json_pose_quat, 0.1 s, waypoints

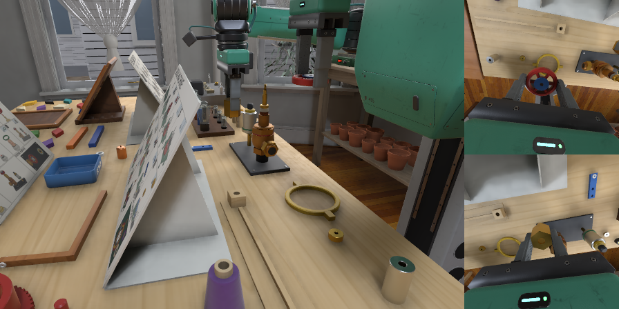R 473 -87 184, -1 0 -100, 5 -100 0, 35. L 382 118 272, -1 0 -100, 0 -100 0, 59. Base. Camera 607 578 344, -18 -90 -40, -98 20 0
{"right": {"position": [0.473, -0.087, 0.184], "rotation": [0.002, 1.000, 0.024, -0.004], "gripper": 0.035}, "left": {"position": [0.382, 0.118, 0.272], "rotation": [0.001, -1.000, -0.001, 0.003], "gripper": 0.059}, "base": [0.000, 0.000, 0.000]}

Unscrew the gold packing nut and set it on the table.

{"right": {"position": [0.493, -0.078, 0.105], "rotation": [-0.002, 0.999, -0.049, 0.000], "gripper": 0.000}, "left": {"rotation": [0.001, -1.000, -0.001, -0.001], "gripper": 0.049}}
